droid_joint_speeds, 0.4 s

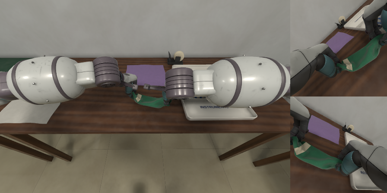R joints 115 47 -95 135 44 -96 104, 593 -110 875, 0 1 -100, 96 -28 -1, 0, tips 23 50 151, 31 69 154, 6 71 153. L joints 107 50 -85 128 46 -75 66, 640 77 873, 0 1 -100, -96 29 0, 0, tips 21 -54 151, 29 -72 154, 6 -62 152. Torso joints 374. Base. Head 0 49. Camera 233 1 1321, 66 0 -75, 0 -100 0

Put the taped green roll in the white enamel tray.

[0.07, 0.29, -0.02, 0.07, 0.03, 0.18, -0.22, 1.00, 0.000, 0.000, 0.000, 0.000, 0.000, 0.000, 0.000, 0.000, 0.000, 0.04, -0.24, 0.00, -0.03, -0.02, -0.20, 0.20, 1.00, 0.000, 0.000, 0.000, 0.000, 0.000, 0.000, 0.000, 0.000, 0.000, -0.001, 0.000, 0.000, 0.000, 0.00, 0.00]
